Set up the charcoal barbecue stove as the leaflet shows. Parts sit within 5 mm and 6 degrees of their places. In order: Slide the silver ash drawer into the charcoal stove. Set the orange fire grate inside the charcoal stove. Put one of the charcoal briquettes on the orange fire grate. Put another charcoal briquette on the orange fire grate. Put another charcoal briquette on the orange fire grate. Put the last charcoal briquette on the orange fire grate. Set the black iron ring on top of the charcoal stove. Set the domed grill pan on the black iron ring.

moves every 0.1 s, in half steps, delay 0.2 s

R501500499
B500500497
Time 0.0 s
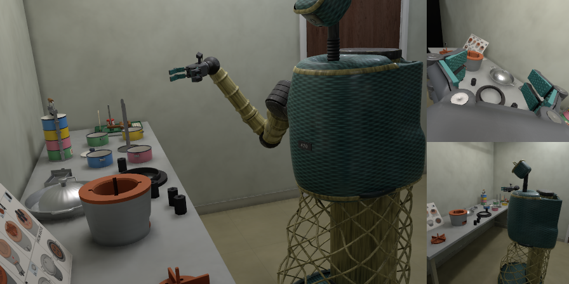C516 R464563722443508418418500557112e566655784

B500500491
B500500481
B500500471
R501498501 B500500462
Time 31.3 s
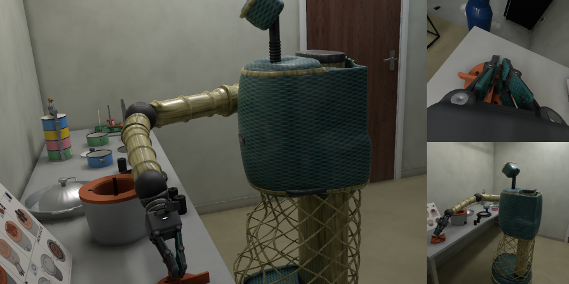C516 R472643475530562427408500462007e431582634

R428434532500532500500
R417434537501538501500e506372536
R416432539501540501500e515376536
R421436542500538500500e523380530
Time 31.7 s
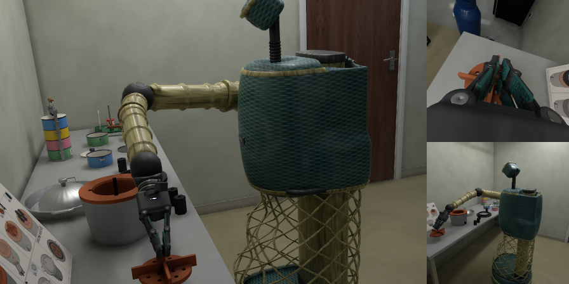C516 R460630481516562423402500480007e431557640

R420436546500538500500e525390532
R425438552500540500500e516416540
R429442556500540500500
R430444563500540500500
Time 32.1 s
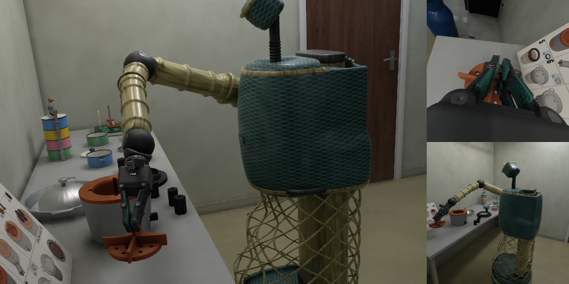C516 R444618488496562422400500505007e435538646

R433446569500540500500e506444550
R443450576500540500500e510442548
R448456582501540499500e509448553
R455462592501540499500e506456555
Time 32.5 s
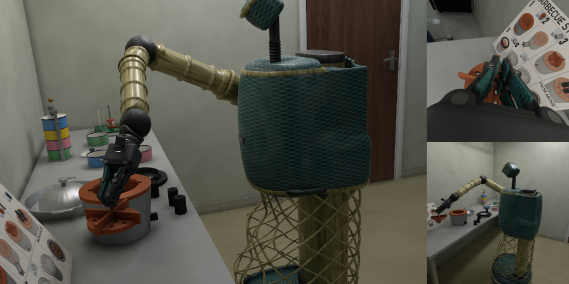C516 R427605504471562427407499537007e436523659

R462468597500540500500e508458555
R473474600500540500500e510458551
R483482601501540499500e513460546
R493488603501540499500e516460543
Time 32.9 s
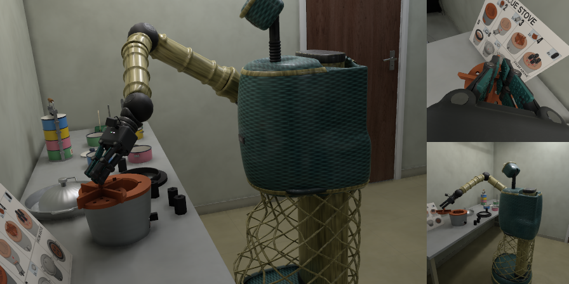C516 R418597523451561438422499562007e438513671

R501496606500540500500
R510500606500540500500
R514504608501540499500
R519508604501540499500
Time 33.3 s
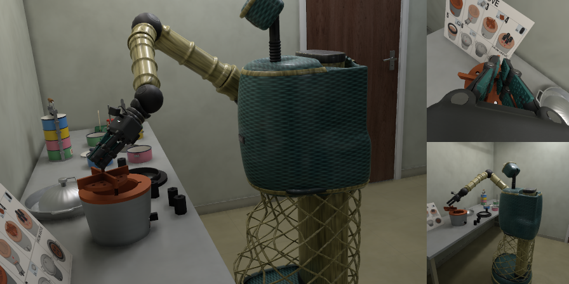C516 R416595543437561452439500580007e440507678

R520510597501538499500
R518510577503530500500
R516508554503520500500
R511506531501512499500
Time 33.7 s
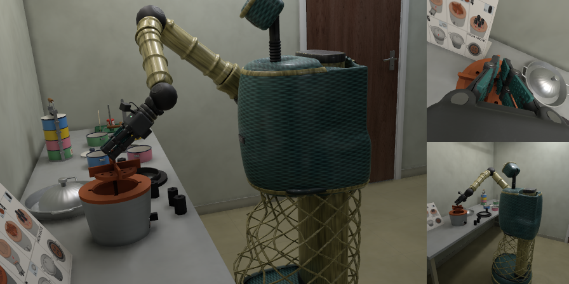C516 R419596565426561471464500593007e444501684

R507504519501508499500
hold
hold
R503498500
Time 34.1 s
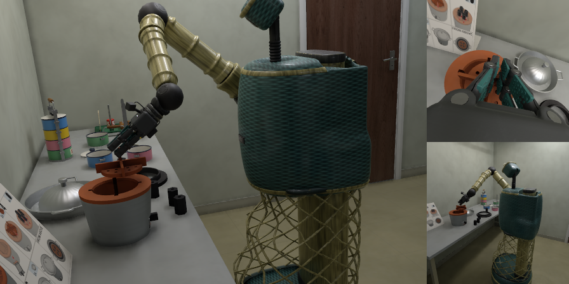C516 R421597573424562480474499597007e446499686

hold
hold
hold
R496504490
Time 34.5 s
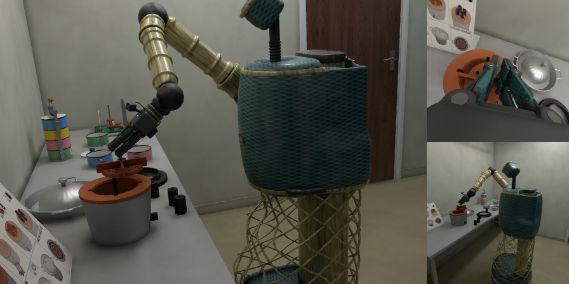C516 R422597574424562480474499597007e446499686

R491510481
R481520468499502499500
R477528461
R481530468
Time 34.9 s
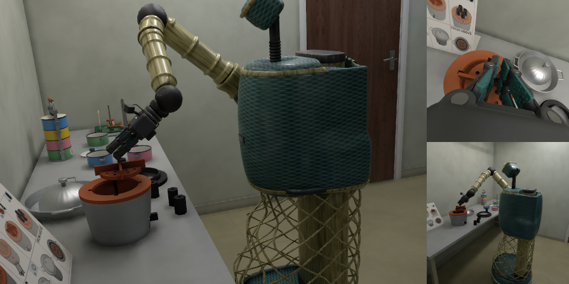C516 R420599571424562481475499597007e445500684

R489528483
R497528494
R501526499
R503518500
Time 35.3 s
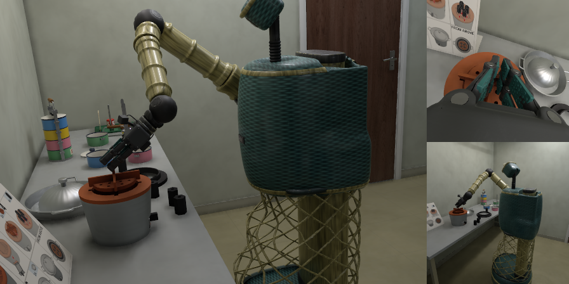C516 R416606565424562481475500597007e442505677

R503510500501500499500
hold
hold
R500498500
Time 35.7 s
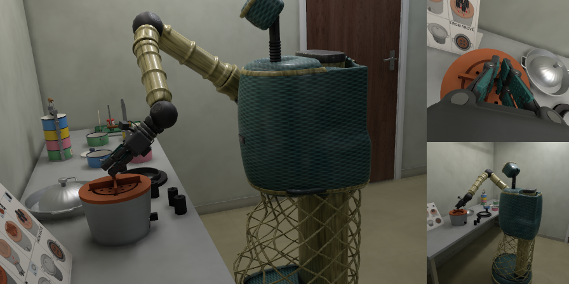C516 R416610565424562481475499597007e441507675

hold
R501500501
R501510501
R503522500
R501540499
R500552500
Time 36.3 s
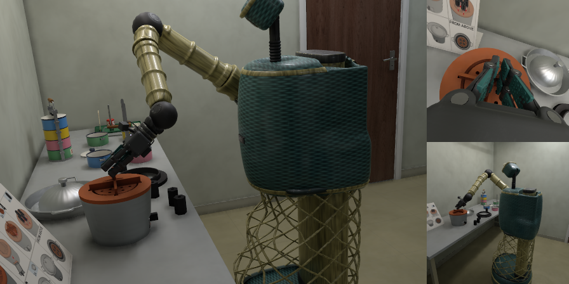C516 R416611565424563481475499597007e441508674

R501554501e491526476
R501550501e492522477
R503536500
R503524500
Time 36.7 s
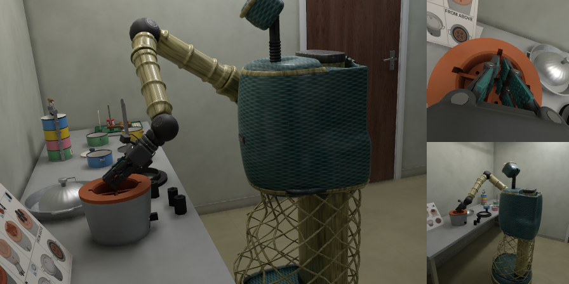C516 R416623565424562481475499597007e438514669

R501516501
R500510500
hold
hold
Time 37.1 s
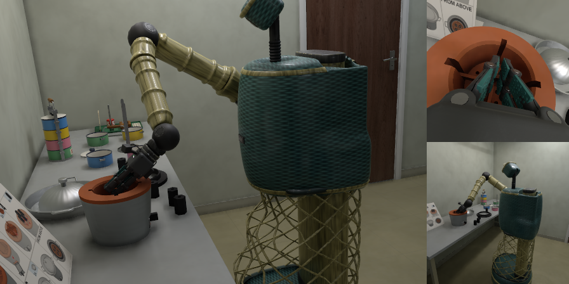C516 R416628565424562481475499597008e437517667

R500506500500500500518
hold
hold
hold
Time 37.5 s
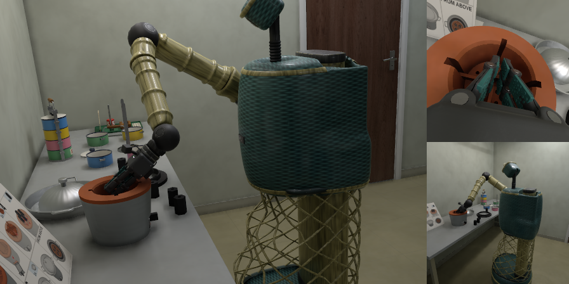C516 R417628565424562481475499597010e437517667

hold
hold
R500486500
R500470500
R501448501
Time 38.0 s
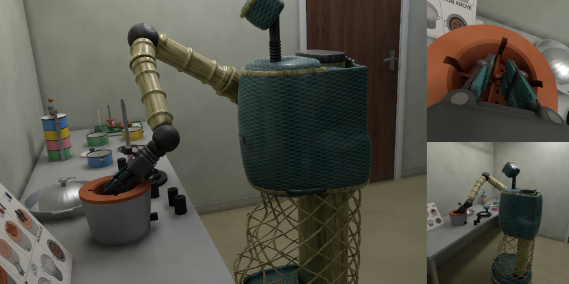C516 R416629565424562481475499597026e437517667

R503436500
R508428500
R514430509500502500536
R509448541500514500500
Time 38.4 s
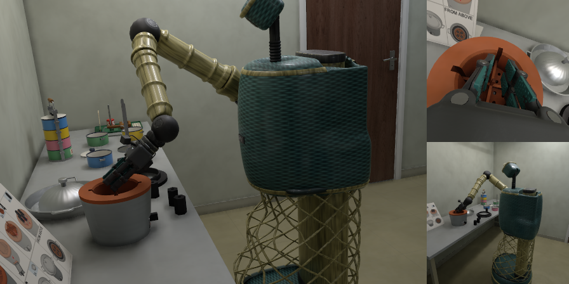C516 R417617565424562481475500597026e440510672

R498472576500526500500
R488498597500532500500
R479514606501536499500e502488534
R477522607501538499500
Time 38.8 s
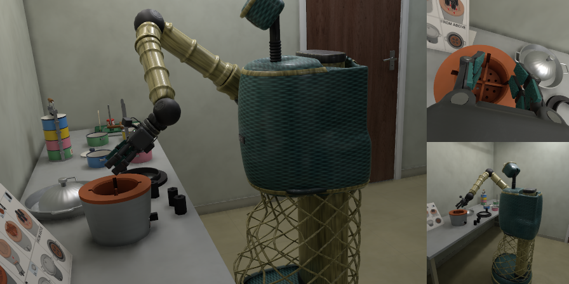C516 R418608573423562488484500599062e442504678

R476522605500538500500
R476522608500538500500
R475522610501540499500
R476520608501540499500
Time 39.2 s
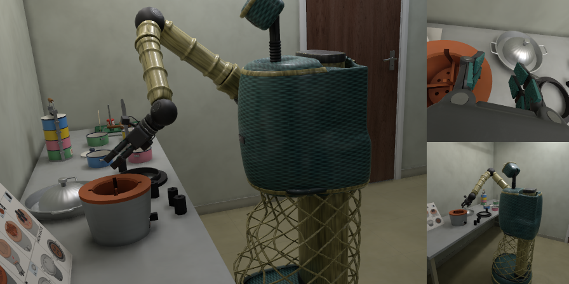C516 R413612599423563511514500599062e441503689

R477522607501538499500
R477522607500538500500
R477522607500540500500
R477522607501540499500
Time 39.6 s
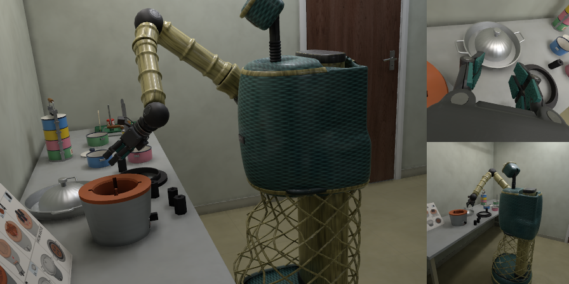C516 R408616622429563531540500592062e439504699

R477522607501538499500
R477522610500538500500
R479522608500538500500
R477522607501538499500
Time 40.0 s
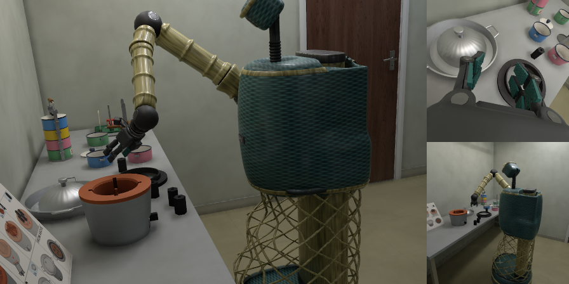C516 R403620642439564548561499579062e437506707

R476520605501538499500e490522562
R477520607500540500500e491526566
R477522607500538500500e495524565
R480522607500538500500e497524564
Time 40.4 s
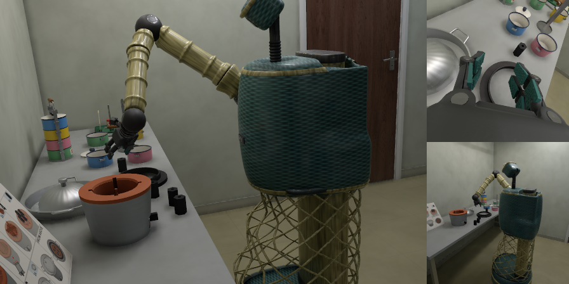C516 R399624665455564562581499559062e435510720

R479520603500538500500e498522562
R480520601500536500500e501524562
R481518593500532500500e503524555
R487512570501524501500e503518541
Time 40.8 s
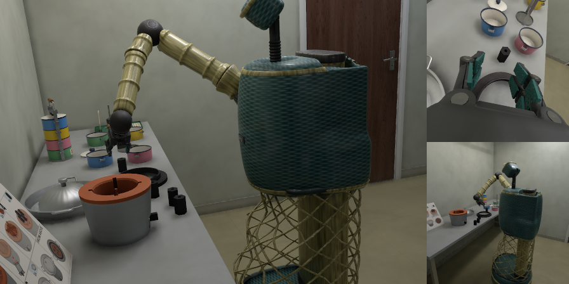C516 R394629687474564572594499534062e435515735

R490508548501518501500
R495504527501510499500
R498502516500506500500
R500500506
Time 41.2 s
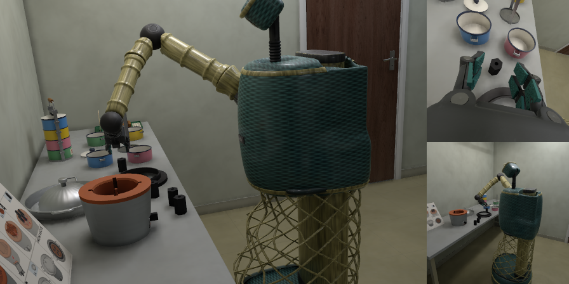C516 R391632703489564576599500515062e435519745

hold
hold
hold
hold
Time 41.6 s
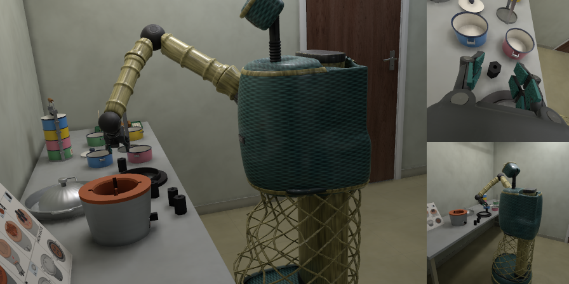C516 R390633706491564576599499513062e436519746

R498508507
R497520517501498499500
R495534530
R493542537
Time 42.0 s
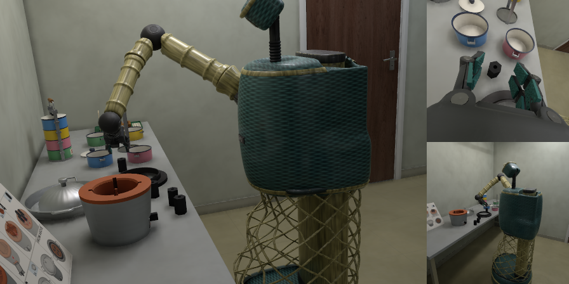C516 R390633706491564576599500513062e436519746

R495542535
R496534528
R499522520
R500512511
